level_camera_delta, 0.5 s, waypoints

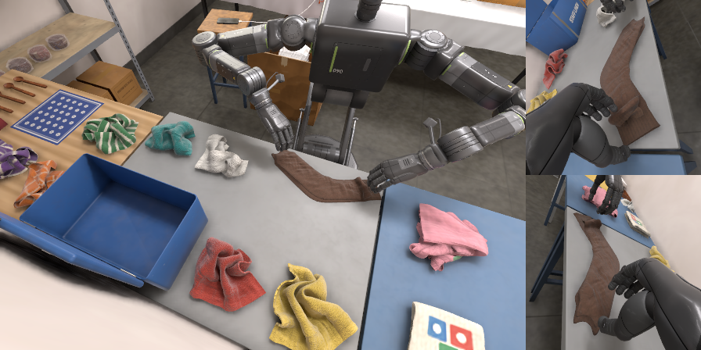R 64 656 568, 13 98 -16, 61 -20 -76, 43, tips 15 18 124, 21 76 126, 4 76 126, -13 76 122, -27 79 110. L 378 662 405, 0 100 0, 100 0 1, 55, tips 14 -12 125, 21 -82 125, 4 -82 126, -13 -82 122, -28 -85 109. Base. Camera 1514, 0 84 54, 100 0 0

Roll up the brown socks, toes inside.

R505563496506501505499t500500500i500500500m500501500r500500500l500500500 L500500500t500500500i500500500m500500500r500499500l500500500 B500500500
